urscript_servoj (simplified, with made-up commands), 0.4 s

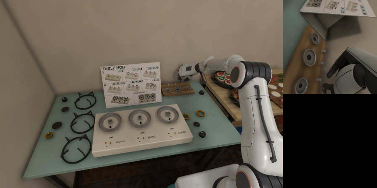R joints 20 55 64 45 47 -144, 876 -169 79, 47 -24 -85, 46 89 0, 7, tips 21 46 176, 22 87 178, 9 62 105, -14 57 93, -30 56 84. Torso joints 516. Base. Camera 24 366 762, 73 -15 -67, -20 -98 0
servoj([0.3457, 0.9573, 1.1173, 0.7799, 0.8190, -2.5183])
rq_move(241)
set_thumb([0.021, 0.046, 0.176])
set_index([0.022, 0.087, 0.178])
set_middle([0.009, 0.062, 0.105])
set_ring([-0.014, 0.057, 0.093])
set_little([-0.030, 0.056, 0.084])
set_torso([0.516])
set_base([0.000, 0.000, 0.0000])

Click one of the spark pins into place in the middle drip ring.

servoj([0.3424, 0.9900, 1.1278, 0.8236, 0.7848, -2.5598])
rq_move(240)
set_base([0.000, 0.000, -0.0001])
